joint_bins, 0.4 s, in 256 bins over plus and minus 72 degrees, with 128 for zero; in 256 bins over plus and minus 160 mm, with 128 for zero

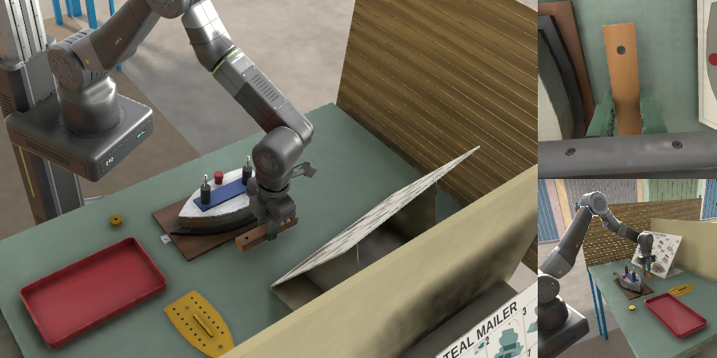R joints 5 53 66 0 62 -71, 655 -122 49, -1 0 -100, 91 -42 -1, 25. Torso joints 460. Base. Camera 1009 -903 1036, -30 65 -70, 87 48 7

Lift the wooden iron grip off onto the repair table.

128 133 128 128 123 128 0 128 128 128 128
